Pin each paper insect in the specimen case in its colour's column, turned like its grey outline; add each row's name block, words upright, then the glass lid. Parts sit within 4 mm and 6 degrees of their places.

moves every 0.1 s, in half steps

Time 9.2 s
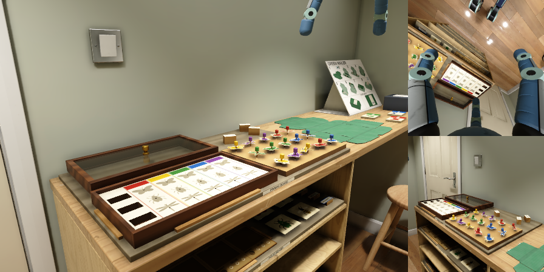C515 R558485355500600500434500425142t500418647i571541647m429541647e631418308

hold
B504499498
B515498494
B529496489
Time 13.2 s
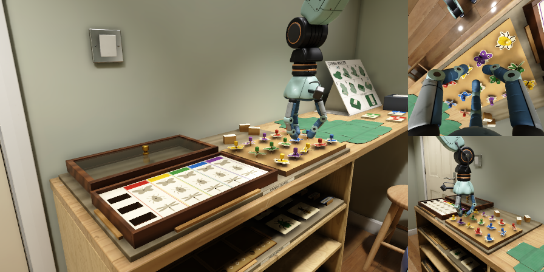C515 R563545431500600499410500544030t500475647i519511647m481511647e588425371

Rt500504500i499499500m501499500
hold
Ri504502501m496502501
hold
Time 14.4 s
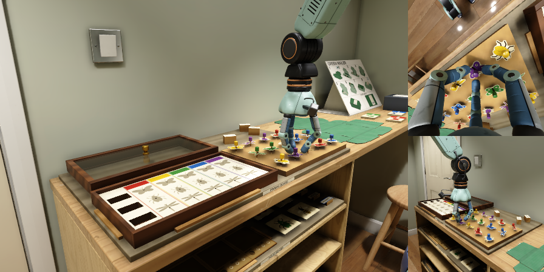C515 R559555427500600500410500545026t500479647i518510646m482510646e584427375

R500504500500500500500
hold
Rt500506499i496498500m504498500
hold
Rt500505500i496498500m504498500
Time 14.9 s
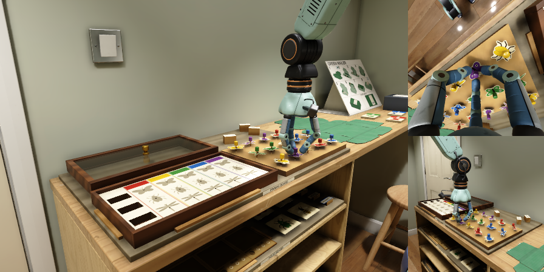C515 R559555427500600500410500544020t500483646i516509646m484509646e584427375

Rt500504500i496498500m504498500
Rt500504500i496498500m504498500
Rt500505500i496498500m504498500
Rt500504500i496497500m504498500
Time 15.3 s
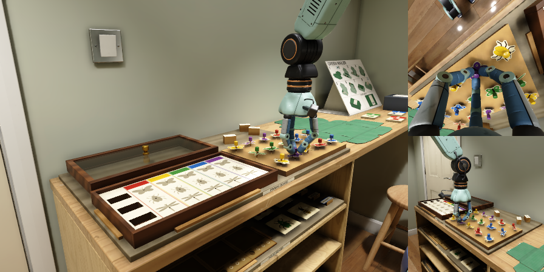C515 R559555427500600500410500544010t500488646i512507647m488507647e584427375

Rt500504500i496497500m504497500
Rt500503499i496497498m504497498
Rt500508495i489494493m511493493
Rt500513492i482490488m518490488
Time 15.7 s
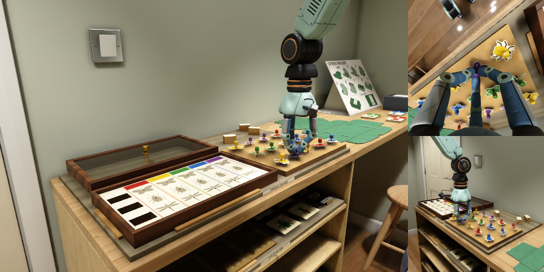C515 R559555427500600500410500544007t500490647i510506647m490506647e584427375

Rt500514491i482490487m518490487
hold
hold
Rt500513493i483491489
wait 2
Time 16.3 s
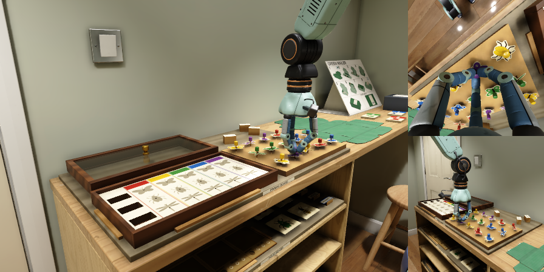C515 R559555427500600500410500544005t500491646i510505646m490505646e584427375

R500490500
R500480500
R497464500
R492452500
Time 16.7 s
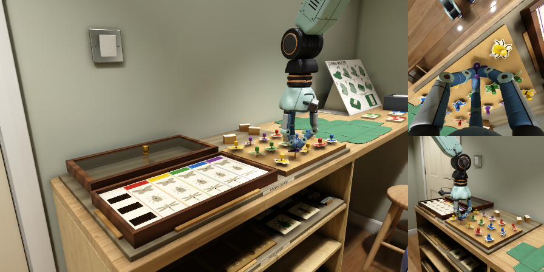C515 R558550427500600500410500544005t500491646i510505646m490505646e585426373

R475452496
R455462492500502500500
R431476492500506500500
R411488488500508500500
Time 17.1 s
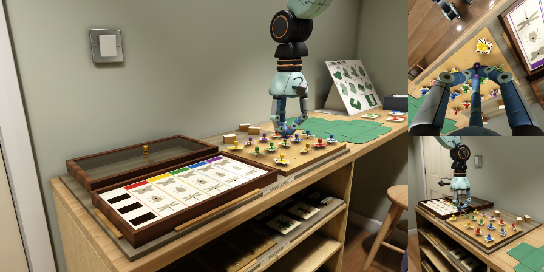C515 R549542426500600500411500546005t500491646i510505646m490505646e585424369

R399496486500508500500
R395498484500508500500
R395500484499508501500
R397502484500508503500
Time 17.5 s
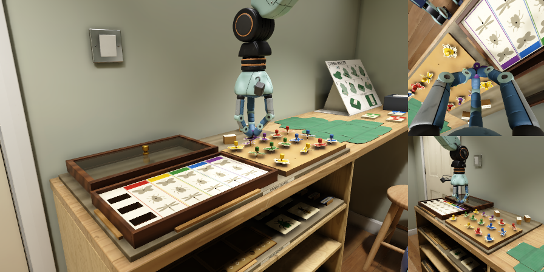C515 R526541422501600500414501552005t500491646i510505646m490505646e576428372

R410510487501506501500
R428518489500504500500
R455524495499504501500
R476526497
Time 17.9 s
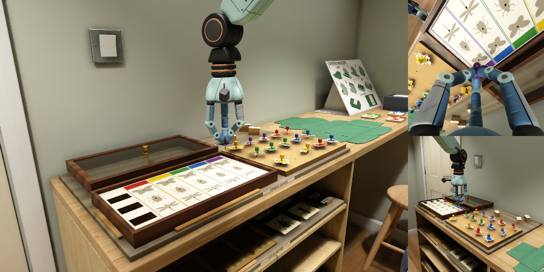C515 R510545420501600500417501555005t500491646i510505646m490505646e567433375

R490520498
R497512500
R500504500
hold
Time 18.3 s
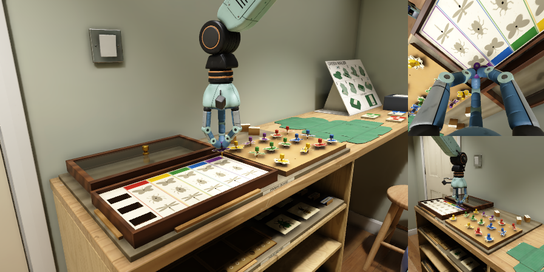C515 R509548420500600500417500555005t500491646i510505646m490505646e565435376

hold
hold
R503506497505504503500
R505512493510506505500
R503512495
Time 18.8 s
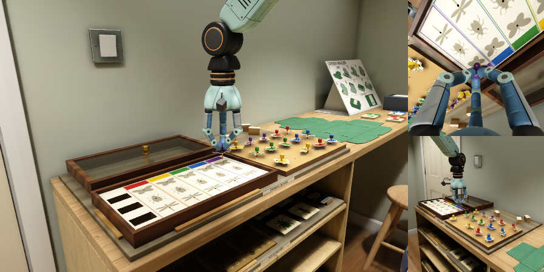C515 R509549419498600504418497557005t500491646i510505646m490505646e566434375

R501512499503502500500
R501512501
R500508500
R500504500
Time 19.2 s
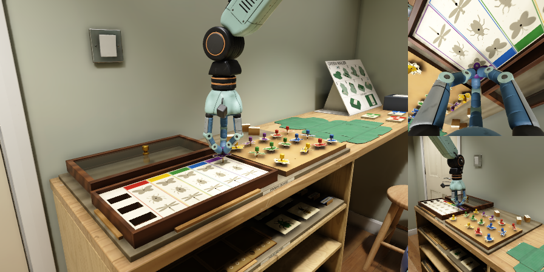C515 R510551419498600505418496558005t500491646i510505646m490505646e566434375

R500502500
hold
hold
R500504500
R501510501
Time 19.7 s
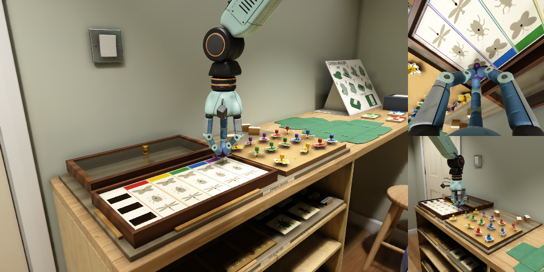C515 R510552419498600505418496558005t500491646i510505646m490505646e565434376

R500514503
R500512503
hold
R500502500t500510495i487494492m513493492
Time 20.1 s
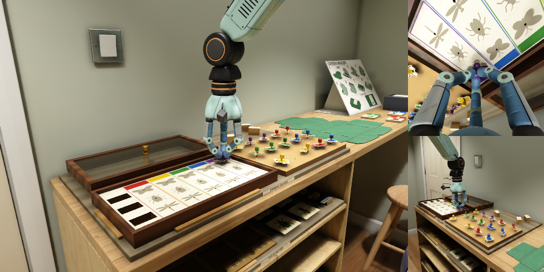C515 R510554419498600505418496558005t500491646i510505646m490505646e564435376

Rt500503499i495498498m505497498
Rt500499500i501500500m499500500
Rt500497500i503501500m497501500
Rt500497500i503502500m497502500
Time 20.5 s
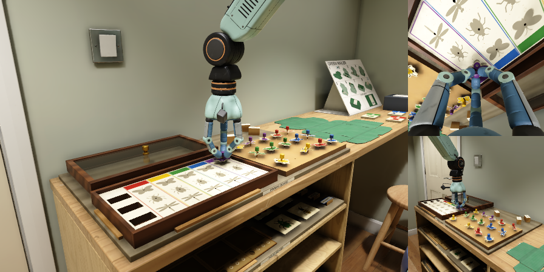C515 R510554419498600505418496558009t500488646i511506646m488506646e564435377

Ri502501500
Rt500498500i501501500m499501500
Rt500498500
Rt500498500i501501500
Rt500498500
Rm499501500
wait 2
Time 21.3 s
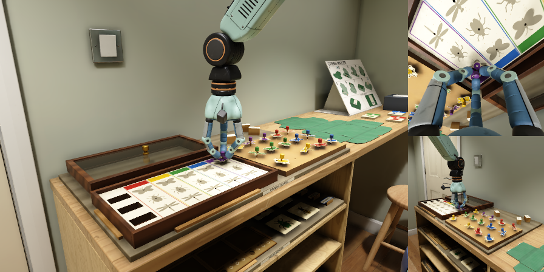C515 R510554419498600505418496558017t500484646i514508646m486508646e564435377

R500490500
R501480501t500495500i504503500m496502500
R507472505
R516470512
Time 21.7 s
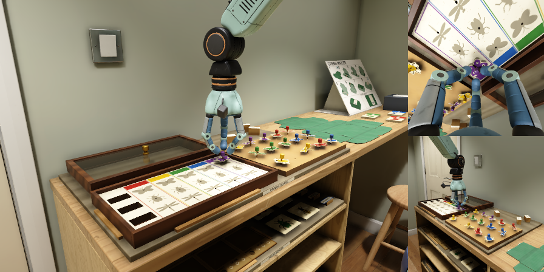C515 R510550420498600505419496558023t500480646i517510646m483510646e566434375

R537476526
R554486540
R571496552497498500500
R582502558
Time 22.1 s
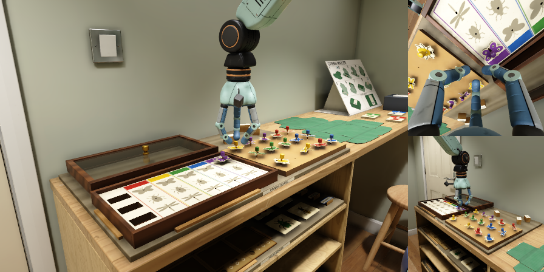C515 R521547428498600504418496557026t500479646i518511646m482510646e572432377

R587502561499498499500
R589502563499498499500
R590502564
R588502566499500499500
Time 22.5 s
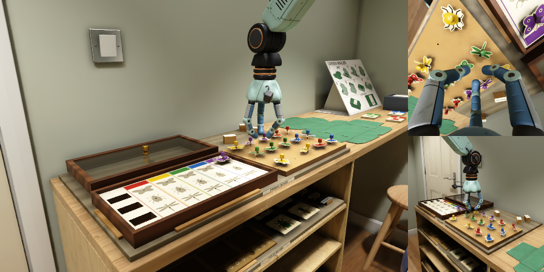C515 R541547442498600502417497556026t500479646i518511646m482510646e578432381

R588502566497498497500
R589502563
R586502563
R579502555500500497500
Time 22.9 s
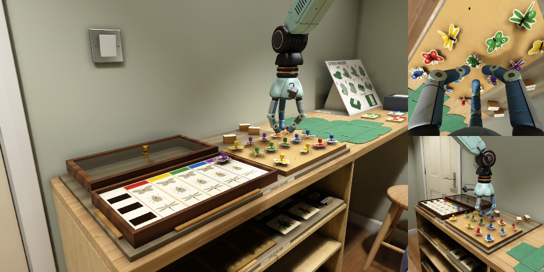C515 R558548454499600501417498556026t500479646i518511646m482510646e583434389

R560502543
R542500532499498499500
R523502517
R511500509
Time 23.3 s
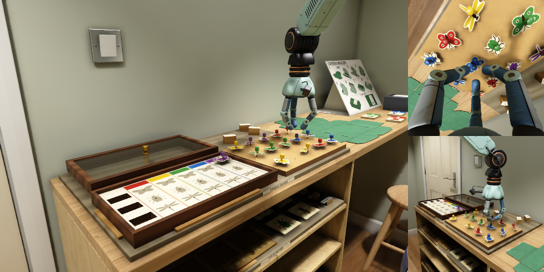C515 R570548463499600500416500555026t500479646i518511646m482510646e586436393

hold
R500500500
hold
hold
R501508499
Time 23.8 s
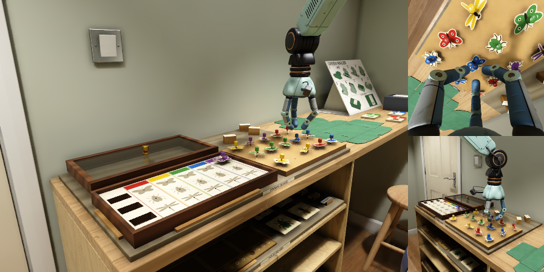C515 R571548464500600500416500555026t500479646i518511646m482510646e586436393

R502516496
R502524496
R500526497
R500522500
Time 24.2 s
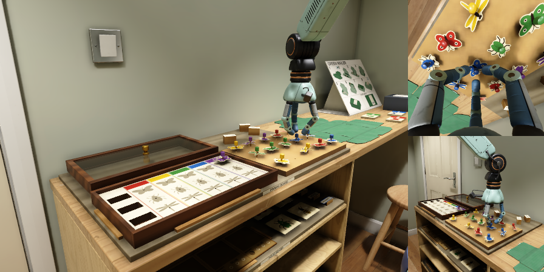C515 R571553463500600500416500555026t500479646i518511646m482510646e586438395

R500516500
R500510500
R500504500
hold
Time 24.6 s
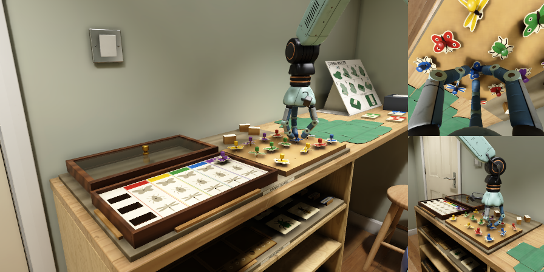C515 R571555463500600500416500555026t500479646i518511646m482510646e585439396

Rt500504500i497498500m504498500
hold
Rt500504500i497498500
Rt500504500i496498500m504498500
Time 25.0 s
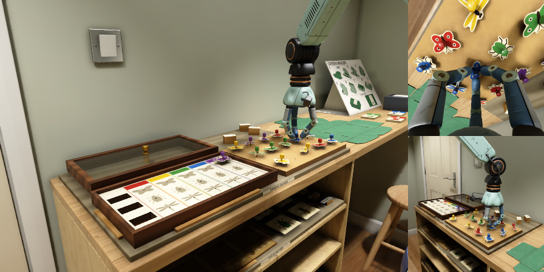C515 R571555463500600500416500555018t500483646i515509646m485508646e585438396

Rt500504500i496498500m504498500
Rt500504500i496498500m504498500
Rt500504500i496497500m504498500
Rt500504500i496497500m504498500
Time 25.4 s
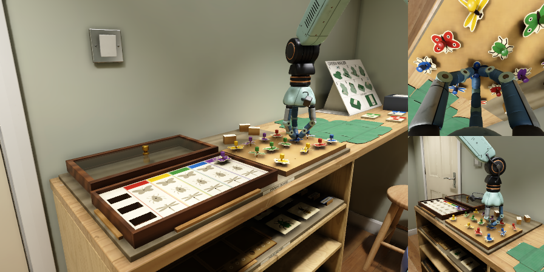C515 R571555463500600500416500555009t500488646i511507647m489506647e585438396

Rt500502500i498499500m502499500
Rt500504498i493496496m507496496
Rt500510494i486492491m514492491
Rt500514492i482489487m519489487
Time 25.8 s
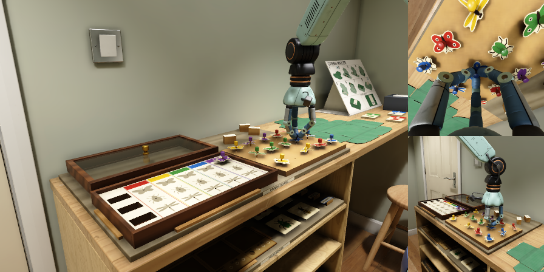C515 R571555463500600500416500555006t500489646i510506646m491505646e585438396

Rm518490488
hold
Ri483490489m517490488
hold
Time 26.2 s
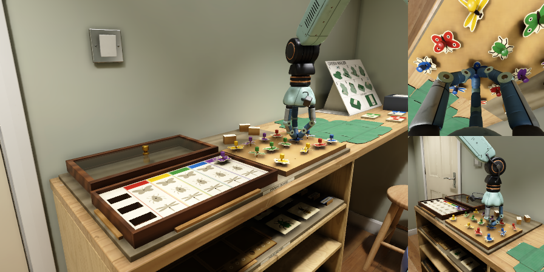C515 R571555463500600500416500555005t500490646i509506646m491505646e585438396

hold
R500492500
R500480500
R499466499
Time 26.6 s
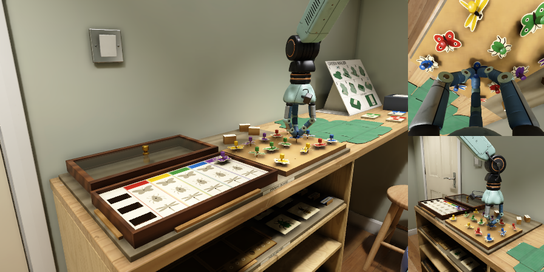C515 R571552463500600500416500555005t500490646i509506646m491505646e586438395

R496454496
R485452489
R471458480
R451472466
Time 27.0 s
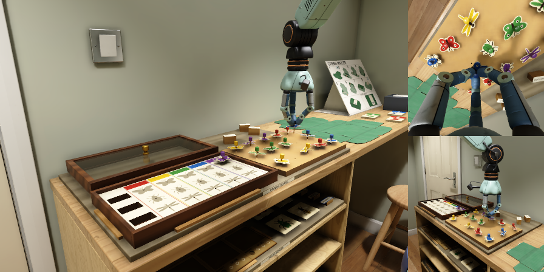C515 R568543461500600500416500555005t500490646i509506646m491505646e586434389

R435484454
R424492445
R420498440500502500500
R417500440
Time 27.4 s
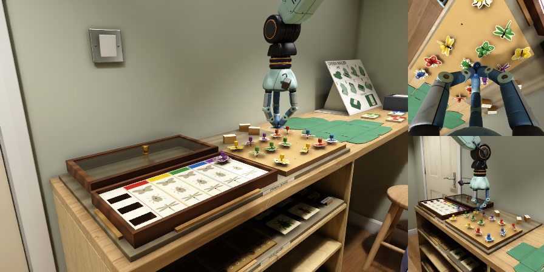C515 R550541447500600501417500556005t500490646i509506646m491505646e582431382

R417500440
R416500439
R417500440
R417500440
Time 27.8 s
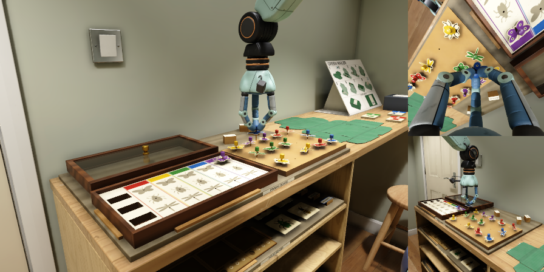C515 R534541436500600501417500556005t500490646i509506646m491505646e577430378

R417502440
R416502439
R417500440
R418500442
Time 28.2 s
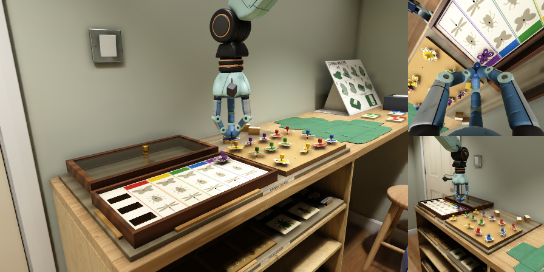C515 R513541420500600500417500556005t500490646i509506646m491505646e571431374

R421502445
R435510454
R450518465m517491489
R469524477
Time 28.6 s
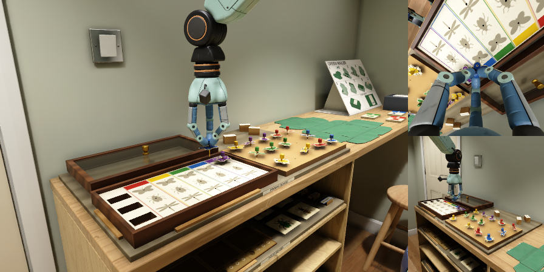C515 R501543412500600500417500556005t500490646i509506646m491505646e563434373

R482526486
R493518495500502500500
R499510499
hold
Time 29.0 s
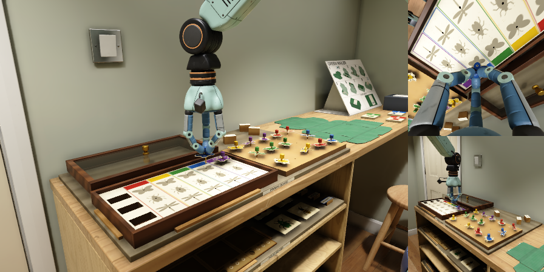C515 R498547410500600500417500556005t500490646i509506646m491505646e561436374

hold
hold
R500506500503494503500
R501512499504490504500
R503512497503492503500
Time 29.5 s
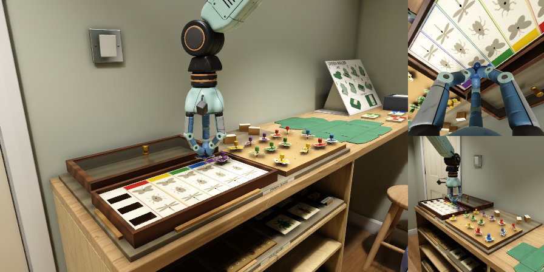C515 R499549410499600502415498553005t500490646i509506646m491505646e561436373

R500510500
R500510500
R500510500
hold
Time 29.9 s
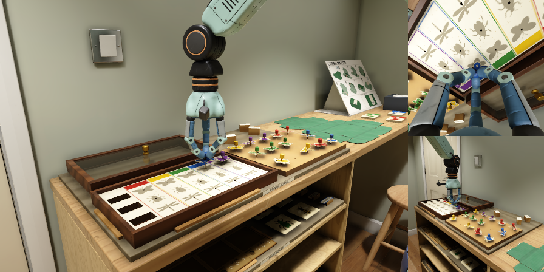C515 R499551410498600502415497552005t500490646i509506646m491505646e560436374

hold
hold
R500506500
R500510503
R500512503
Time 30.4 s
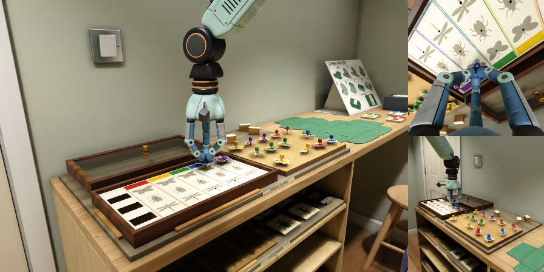C515 R499552410498600502415497552005t500490646i509506646m491505646e560437374

R501512501
R501508501
Rt500510494i487493492m513494492
Rt500503498i496497498m505498498
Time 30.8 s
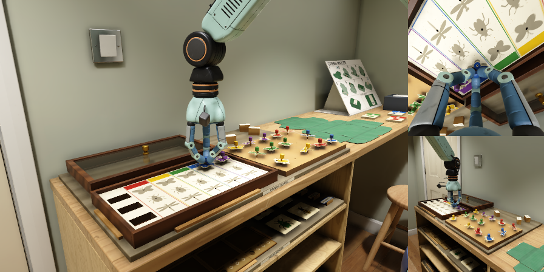C515 R499554410498600502415497552005t500489646i510506646m491505646e559438375

R500500500t500499500i501500500m499500500
Rt500497500i503501500m497501500
Rt500497500i502502500
hold
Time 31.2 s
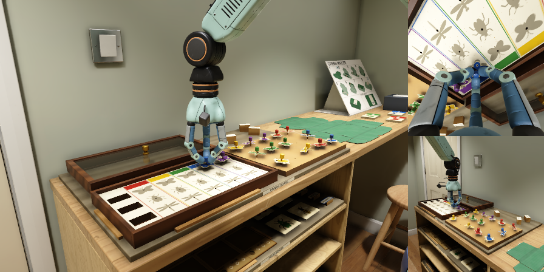C515 R499554410498600502415497552011t500486646i512507646m489506646e559437375

Ri501501500m498501500
Rt500499500
Ri501500500m498501500
Rt500498501
Rm499501501
R500498500
R500492500i501501500
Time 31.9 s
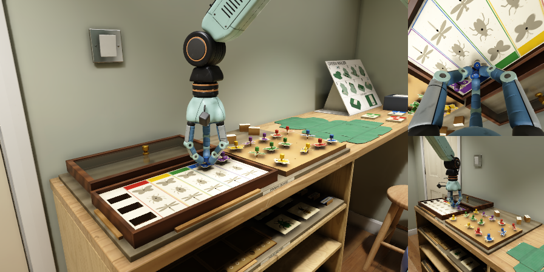C515 R499554410498600502415497552016t500484647i513508646m486508647e559437375

R500482500t500495500i505503501m496503500
R505474503
R514470509500502500500m497502500
R530476521500504500500t500499500
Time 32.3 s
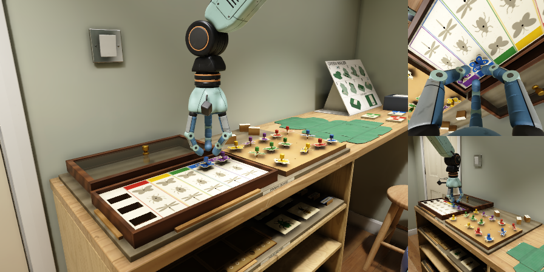C515 R501548412498600502415497553026t500479647i518510647m482510647e562435373

R548488532499504499500
R563494543499506499500
R575500551499508499500
R583502554499510499500
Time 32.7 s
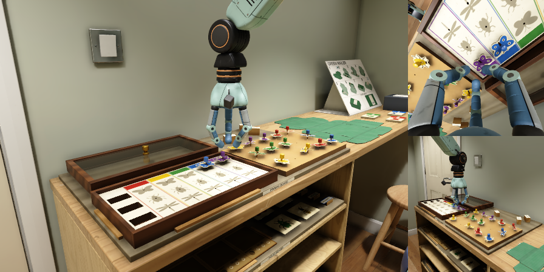C515 R516547422499600501418498557026t500479647i518511647m482510647e568433375

R583502557499510499500
R585502558499510499500
R585504558500510497500
R581504554501508499500
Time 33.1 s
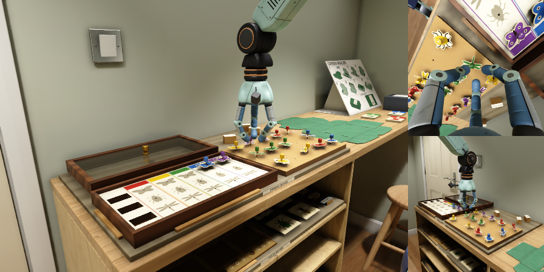C515 R534548434499600500422499563026t500479647i518511647m482510647e575432379

R572502548500508500500
R556500538499506499500
R538500528500504497500
R522502515
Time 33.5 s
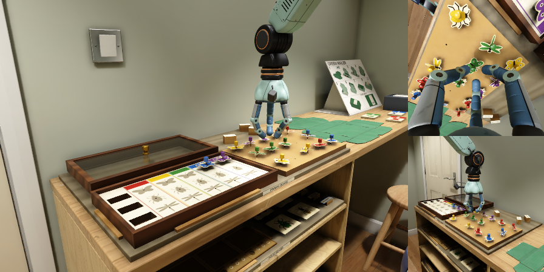C515 R544548442499600500425500566026t500479647i518511647m482510647e579432382

R511502506
hold
hold
hold
R500506500
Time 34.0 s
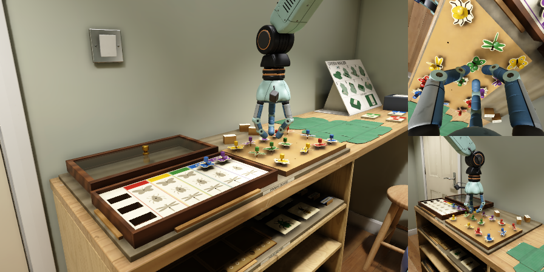C515 R546548442500600500425500566026t500479647i518511647m482510647e579432382

R500514497
R500522497
R501526499
R500524500
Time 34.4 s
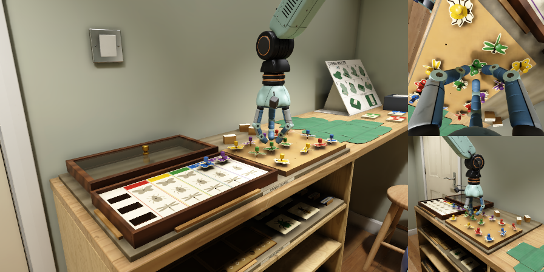C515 R546552442500600500425500566026t500479647i518511647m482510647e578433384

R500516500
R501508499
hold
R500500500
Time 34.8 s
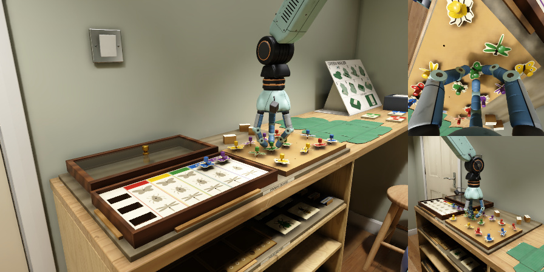C515 R546555442500600500425500566026t500479647i518511647m482510647e577434385

Rt500505500i495497500m505497500
hold
Rt500505500i494497500m505497500
Rt500505500i494497499m505497500
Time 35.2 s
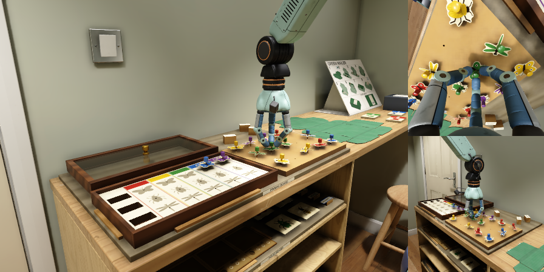C515 R546555442500600500425500566016t500484647i514508647m487508647e577434385

Rt500505500i494497499m505497500
Rt500505500i495497500m505497500
Rt500501500i499499500m502499499
Rt500506497i493495495m508495495
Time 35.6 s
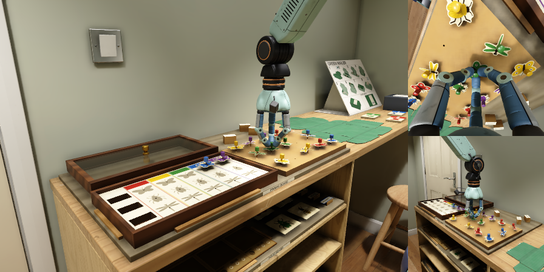C515 R546555442500600500425500566008t500487647i510506648m490506648e577434385

Rt500511494i485491490m515491490
Rt500515491i481489487m519489487
hold
Ri482490488
